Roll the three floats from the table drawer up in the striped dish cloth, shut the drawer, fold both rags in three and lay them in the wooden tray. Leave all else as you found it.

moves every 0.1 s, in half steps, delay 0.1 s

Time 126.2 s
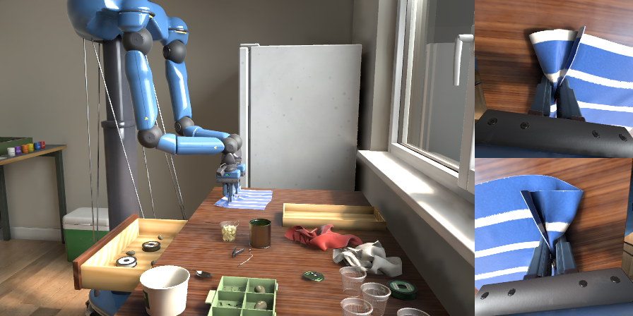C510 R491612648500600500401500517014e414541632 L497612679500600500598500483015e435540728

R500500500500500500497 L500500500500500500497
hold
L500500500500500500497
hold
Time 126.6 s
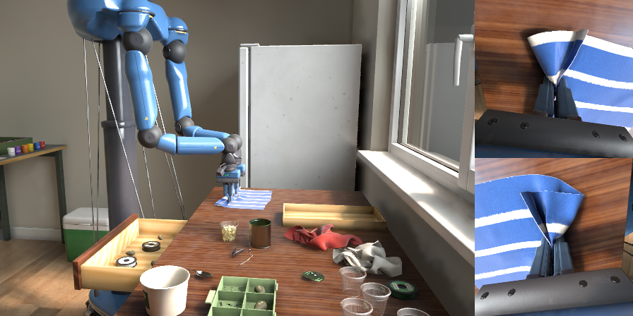C510 R491612648500600500401500517009e414541632 L497612679500600500598500483009e435540728

hold
hold
hold
hold
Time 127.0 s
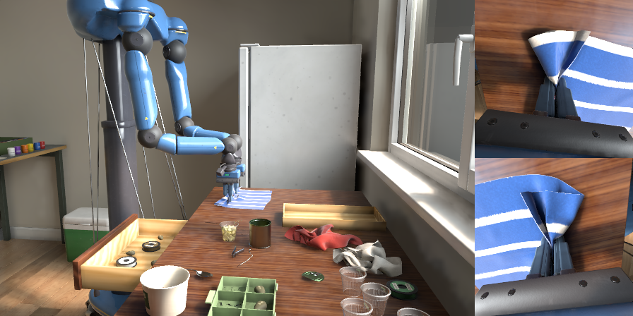C510 R491612648500600500401500517009e414541632 L497612679500600500598500483008e435540728

hold
hold
R497498499500500500525 L498498501500500500526
R497496499500500500535 L496496502500500500536
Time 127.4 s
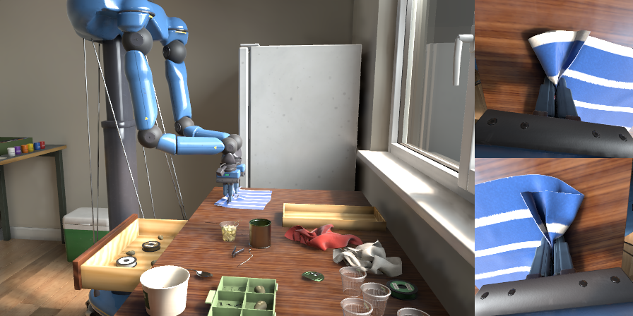C510 R491612648500600500401500517009e414541632 L497612679500600500598500483008e434540728

hold
hold
hold
L500500500
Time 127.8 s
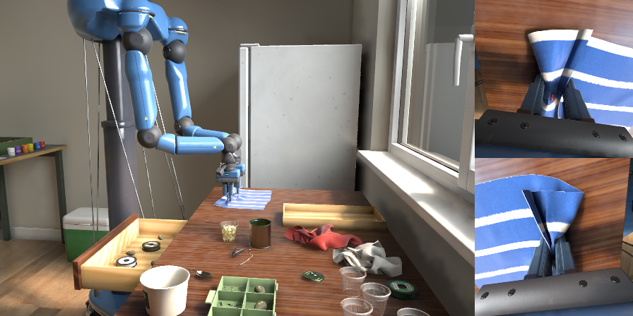C510 R491612648500600500401500517020e414541632 L496612680500600500598500483039e434540728

hold
hold
hold
R498484501 L500486500
R500468500 L500470500
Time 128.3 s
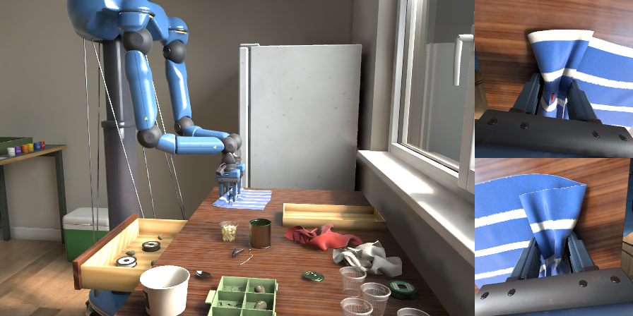C510 R491612648500600500401500517044e414541632 L496612680500600500598500483044e434540728

R502456499 L503456501
R505450496500500500497 L506448504
R517458488500500500497 L520456506499500498500
R532470479499500498500 L536470508499500498497
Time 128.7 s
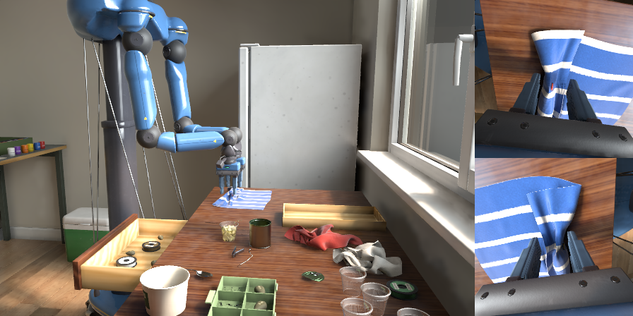C510 R491603648500600500401500517044e413541631 L497603680500600500598500483044e434540729

R554478469499500494500 L559478511500500496500
R569484463499500494497 L577484512499500494500
R572488460498500496500 L580488513499500494500
R568494461498500496500 L578494514
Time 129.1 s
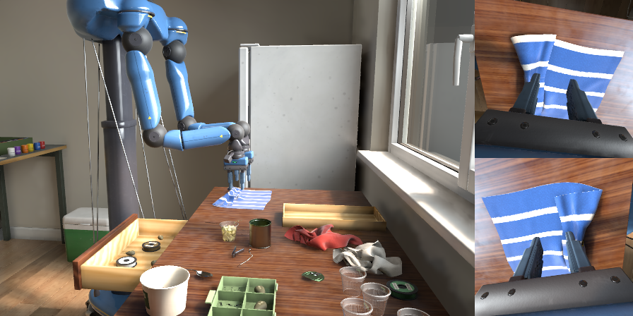C510 R504597640503600500401503517038e424539632 L511597682503600499598497483041e443538725

R563504465499500498500 L571504512500500500497
R558514468501500502497 L564514511
R552522470500500504500 L559522509501500502497
R545526473500502504500 L553526505502500504500
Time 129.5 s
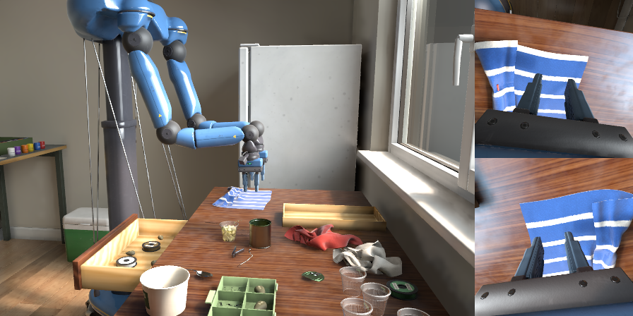C510 R516599633503600500401503517035e435537631 L525598685503600499598497482038e452535722

R535524480500500504500 L541524504502500505500
R523518488 L525518502
R511508495500500500500 L512508501
L501500502500500500500
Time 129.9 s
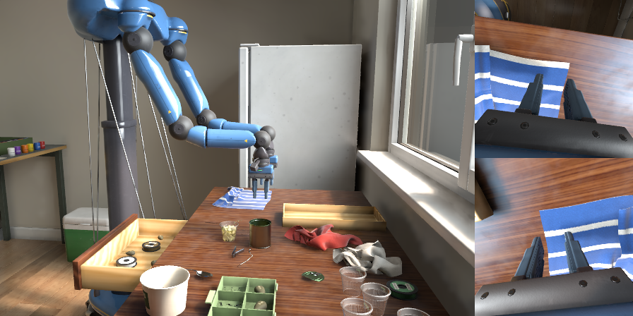C510 R525604628500600500401500517035e446532629 L535604686500600500598501482035e463530718

hold
R498498501500500500500
R496500502 L497500499
R486498504 L486500502
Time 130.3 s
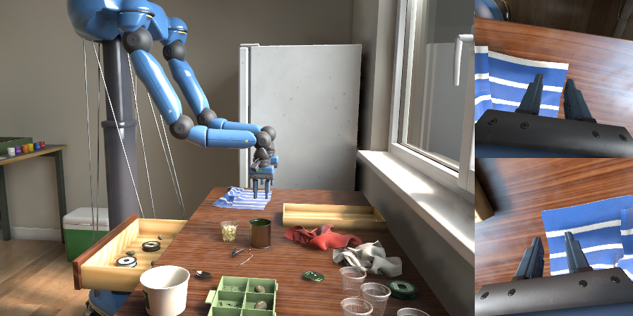C510 R525604628500600500401500517035e446532629 L534604686500600500598500482035e463530718

R469496509500500500504 L470496507500500500504
R449496514 L448494512
R434494518500500500507 L432494515500500500507
R427494519 L428496516
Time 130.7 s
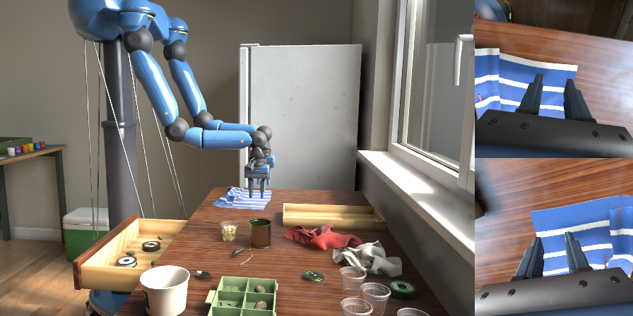C510 R519604630500600500401500517038e439535630 L528603687500600500598500483035e457534721

R429498518500500500503 L430498516498500501508
R430502516 L430502514
R431508513 L431508511500500500500
R439522510 L439522510
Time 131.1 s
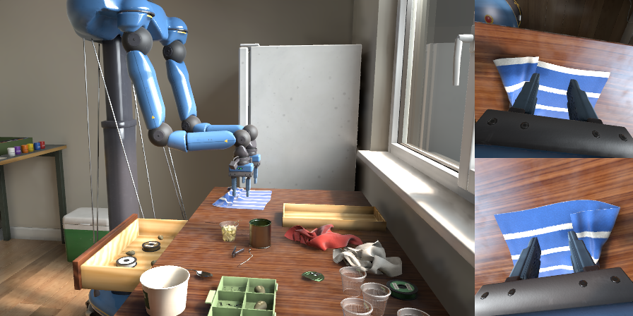C510 R503603634500600500401500517045e423540631 L512603691500600499598500483045e442539727

R453534508 L453534508
R474538505 L474538505
R492536501 L490536502
R500522500 L500522500
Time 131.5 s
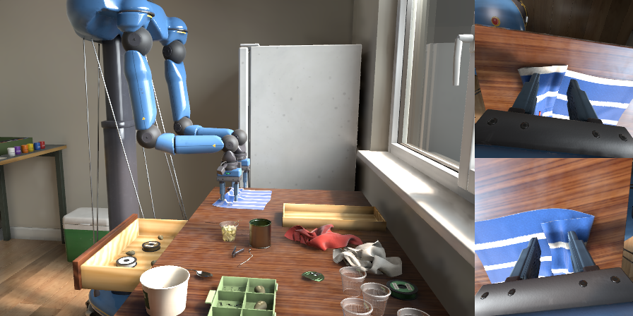C510 R492609636500600500401500517045e413541631 L502609692500600500598500483045e433541731

hold
hold
hold
R496500502500500500494 L496500502500500500494
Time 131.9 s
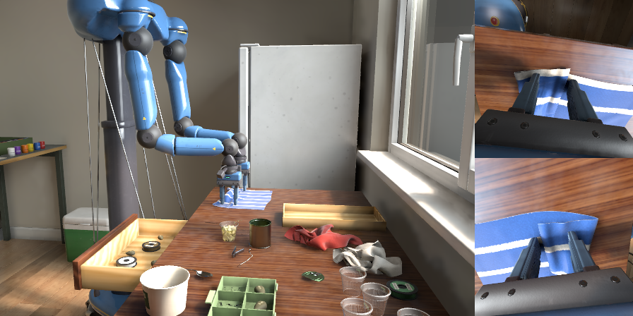C510 R492612636500600500401500517045e413541631 L502612692500600500598500483045e433541731

R494500501 L494500501
R494500501 L494500501
R494500501 L492500501
R492500501500500500494 L492500501
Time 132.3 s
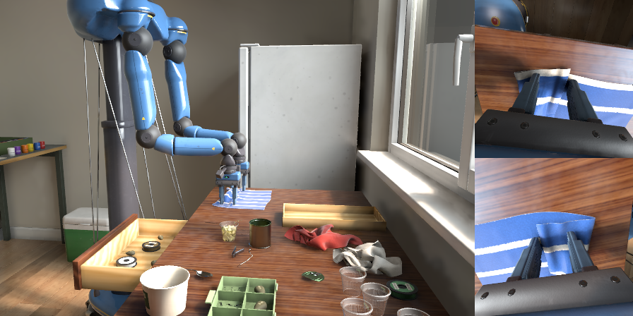C510 R491612636500600500401500517039e412541630 L501612693500600500598500482045e432541732

R492498501 L492500501500500500494
R492498501500500500494 L492500501
R492500501 L492500501500500500494
R490500502500500500494 L492498501
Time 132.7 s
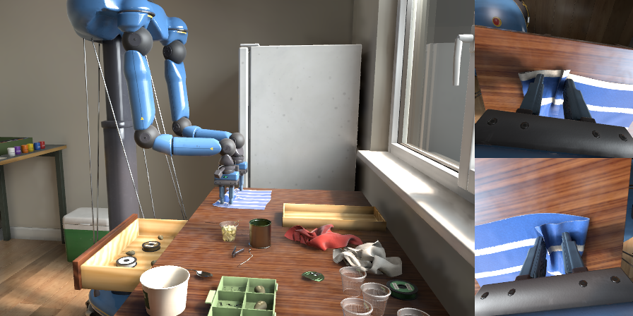C510 R489612637500600500401500517027e411541630 L499612693500600500598500483033e431541732

R488500503 L490498502500500500494
R490500502500500500494 L490500502
R494500501 L492500501500500500494
R498498501500500500495
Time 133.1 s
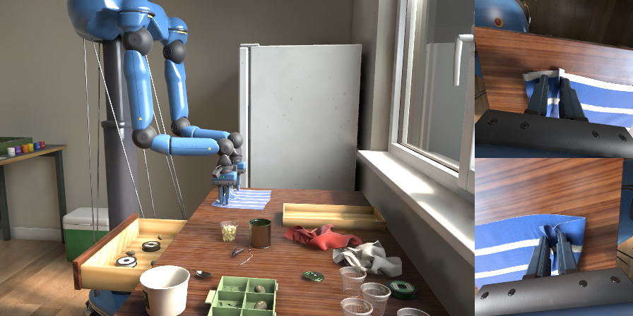C510 R487612637500600500401500517015e409541630 L497612693500600500598500483021e429541733

L500500500500500500495
R500500500500500500497
L500500500500500500497
R500500500500500500497
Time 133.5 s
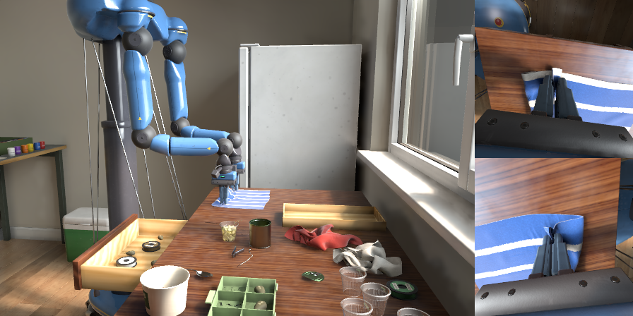C510 R487612637500600500401500517005e408541630 L497612693500600500598500483005e429541733

L500500500500500500497
hold
hold
hold
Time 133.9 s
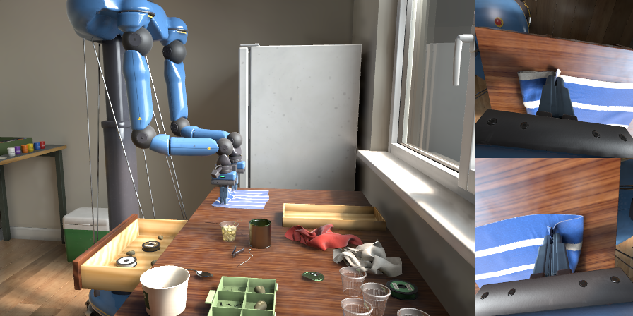C510 R487612637500600500401500517003e408541630 L497612693500600500598500483002e429541733

R500500500501500506504 L500500500501500506500
R502498499503500512500 L500500500501500513504
R502498499504500518500 L500500500504500518500
R502498499503500523500 L502498499505500522500
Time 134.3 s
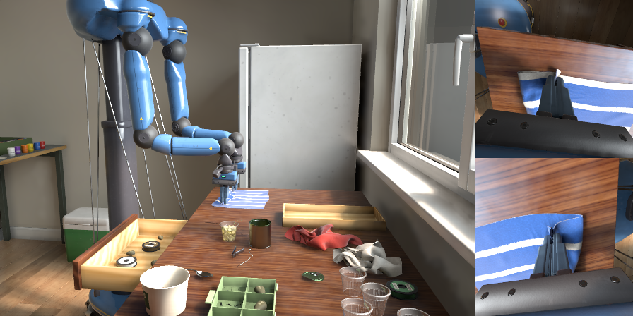C510 R487612637495600501402495517003e411541630 L497612693495600500598505483002e431541732

R502496499504500524500 L502496499504500524500
R502494499504500524500 L502496499504500524500
R502494499504500524500 L503496501504500524500
R502496499503500523500 L503494501504500524500
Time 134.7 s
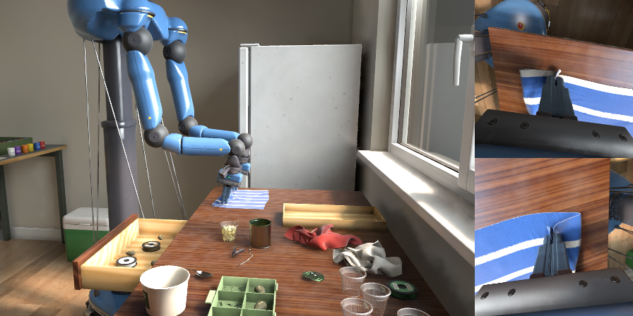C510 R487611637478597504404477517003e422540631 L497611693478597504596522483002e440539728

R502496499502500519500 L502494499504500520500
R502496499502500514513 L502496499502500514514
R500498500501500508500
hold
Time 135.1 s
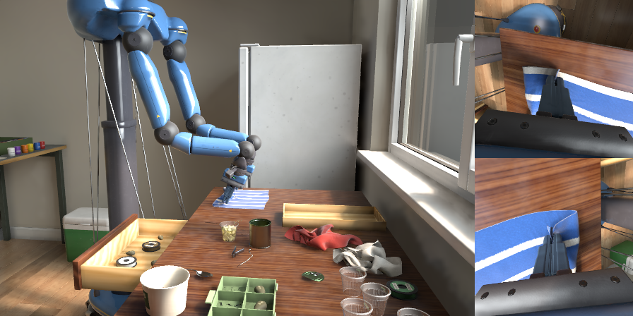C510 R488610637463593507409462516003e432537631 L498610693463593506591538484002e450536724

hold
hold
hold
hold
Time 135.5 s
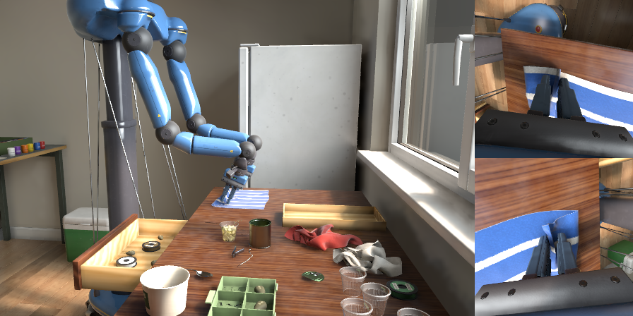C510 R488610637463593507409462516016e432537631 L498610693463593506591538484016e450536724

hold
R504484500499500498500 L502484499
R510466498500500496504 L508470499501500497503
R522462495499500492500 L523464497499500492500
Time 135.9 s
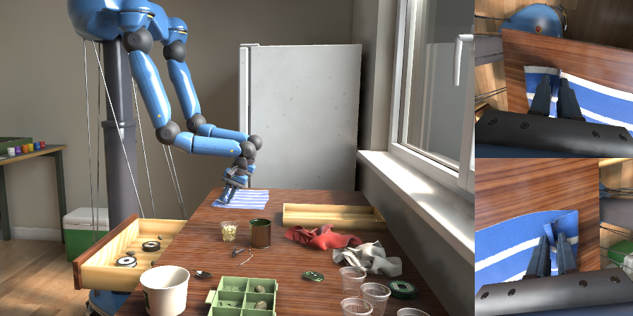C510 R489608637464593506408463516016e431538631 L498608693463593506591537484016e449537724

R538466492497500488510 L536466493496500486510
R560476487496500480500 L554474489497500479500
R574486480496500476505 L570484484497500473505
R580494478497500473500 L575492482494500472500
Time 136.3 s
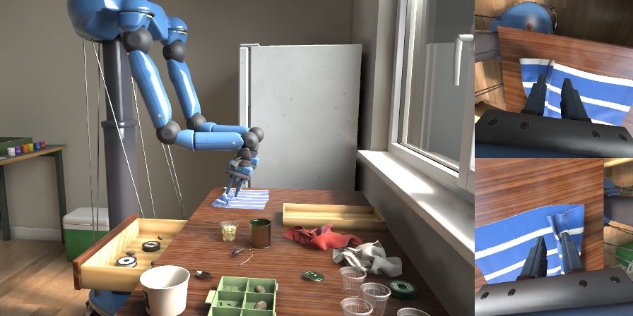C510 R499602634475597504405475517031e435537630 L508601691475597504595525483031e451536723

R578500479497500473500 L575500482495500474500
R574508478497500477500 L570510484497500477500
R567516479496500480500 L563516485496500482500
R552518484497500484500 L549518487498500486500
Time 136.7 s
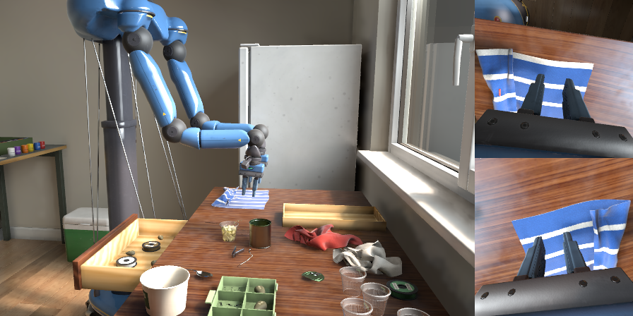C510 R514602630491600502402491517031e440535630 L522602688492600501598508483031e455534721

R535516489498500490500 L535514491500500489500
R517508495 L515508495
R504502500 L504502498499500498500
hold
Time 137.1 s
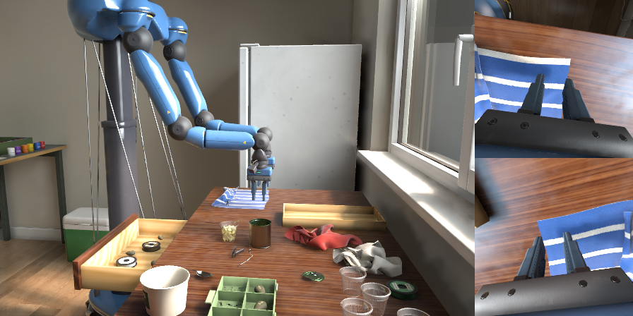C510 R523605627499600500401499517031e444533629 L531605686499600500598501483031e460532719

hold
R500504500 L498506501
R501512502 L501512502500498500500
R502516504 L501516502500494500500
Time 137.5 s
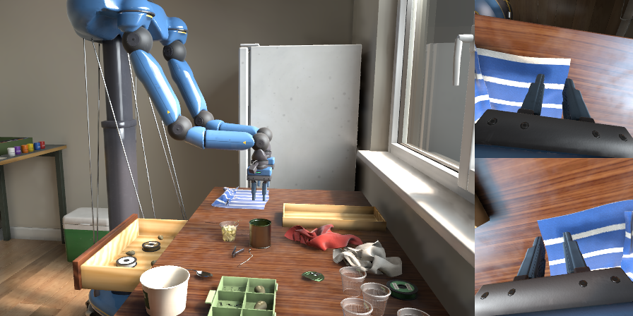C510 R522606627499600500402499517031e444533629 L530606686500600500598500483031e460532719

R500518504 L501518502500494500500
R498520505 L501520502500494500500
R500520504 L503518501500494500500
R499516503 L503514501
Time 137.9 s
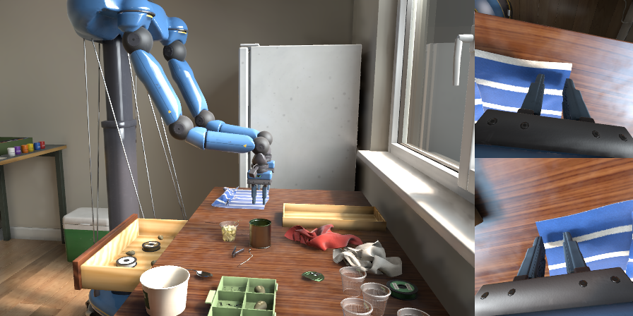C510 R523610628499600500402499517031e445532629 L531610686499600500599501487031e461532719

R501512502 L501512502500498500500
R501506502
L500502500
L500502500500500500497
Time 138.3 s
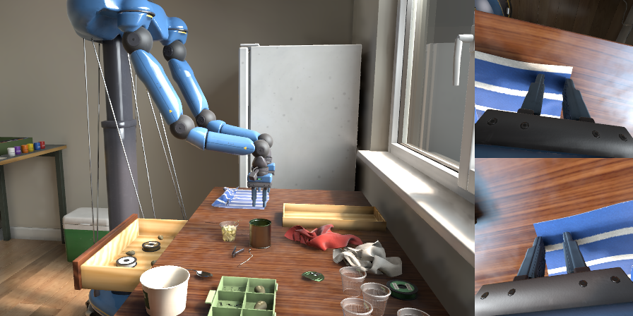C510 R523612629499600500402499517031e446532630 L531612686500600500599500489031e462531719

L500502500500500500496
R500502500500500500500 L500502500500500500509
L498502501
hold
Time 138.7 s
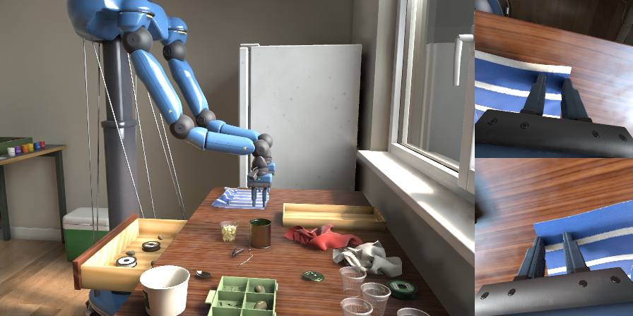C510 R523612629500600500402500517031e446532630 L531612686500600500599500489027e462531719

hold
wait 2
R500502500500500500492 L502502499500500500493
R503502501500500500490 L504502500500500500490
R504502500 L504502500
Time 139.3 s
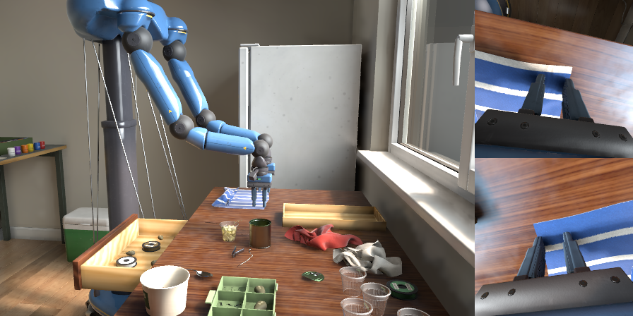C510 R523612629500600500402500517031e446532630 L532612686500600500599500489028e462531719

R506502499 L504502500501500502490
R505502498 L504502500501500502493
R505502498501500502490 L506502499500500500491
R508502499500500500490 L508502499500500500494
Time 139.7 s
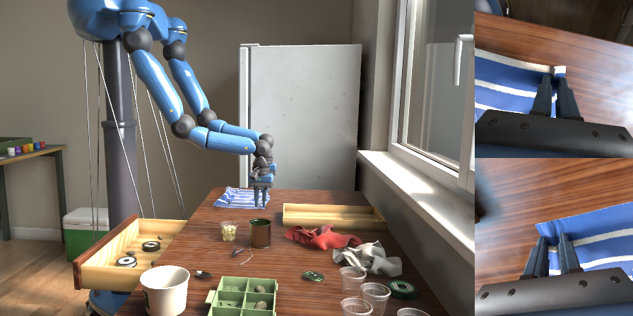C510 R524612629500600500402500517014e447531630 L532612686500600500599500489008e463530718

R508502499500500500495 L510502498
R506502499500500500495 L508502499
R505502498 L506500499
hold
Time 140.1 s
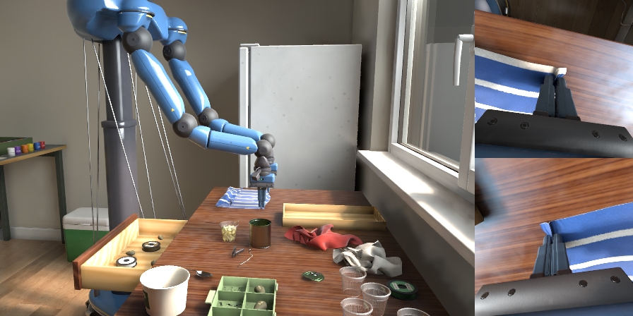C510 R526612628500600500402500517003e450530629 L534612686499600500599501489007e465529717

hold
hold
R498490501499500498500 L498490501498502496500
R492476501499500494500 L494478501499502492500
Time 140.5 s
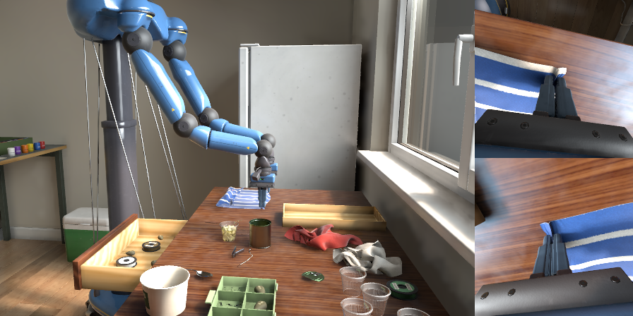C510 R526612628500600500402500517003e450530629 L534612686500600500599500489007e465529717

R482462504499500487500 L484464503499502487500
R471452504497500484500 L472454506497504484500
R461450506496500480500 L461452506498504481500
R455452507495500478500 L455454507497502479500
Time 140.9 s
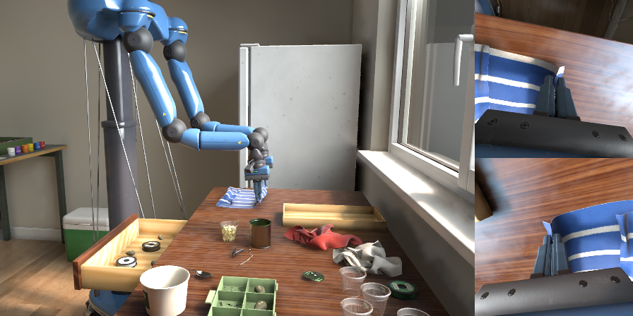C510 R522603629510599499402510517003e438535630 L530604687510599498599489487007e455535722

R450456507497500477500 L451458508497502479500
R448460510497500479500 L449464509497502479500
R445474509497500479500 L447476508497502477500
R442486508495500478500 L445488509497504477500
